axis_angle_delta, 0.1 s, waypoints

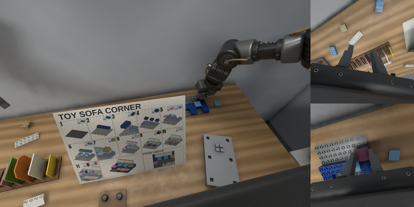R 575 -362 56, 22 0 -98, -3 -100 0, 31. L 548 439 243, 0 0 -100, -66 -75 0, 42. Base. Head -12 52. Camera 124 -16 643, 60 -13 -79, -21 -98 0

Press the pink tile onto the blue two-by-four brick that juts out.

right position: -0.1 0.0 -0.8; gripper: 0.0
left position: 0.0 0.0 -0.1
base: 0.0 0.0 0.0
